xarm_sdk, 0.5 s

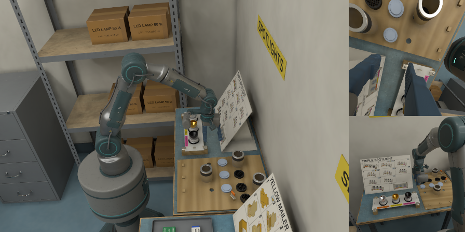R 513 44 119, -7 1 -100, -100 7 7, 60. Base. Camera 389 -1159 1183, -2 80 -60, 99 -5 -10
arm.set_servo_cartesian([513.0, 43.6, 119.4, 175.9, 0.1, -93.9])
arm.set_gripper_position(567)
base.move(0.0, 0.0, 0.0)

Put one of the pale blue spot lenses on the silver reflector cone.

arm.set_servo_cartesian([558.2, -31.6, 101.7, 174.1, 0.1, -59.5])
base.move(0.0, -0.2, 0.0)
